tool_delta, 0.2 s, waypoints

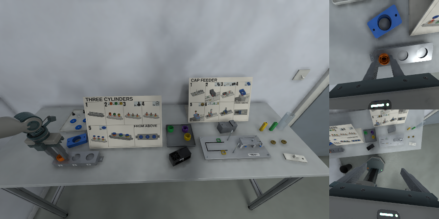R 279 -3 298, 0 100 0, 98 0 -22, 128. L -539 657 375, 0 100 1, 100 0 4, 39. Base. Camera 702, 0 66 75, 100 0 0

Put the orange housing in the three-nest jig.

R500500500500500500500 L500500500500500500513 B500500500
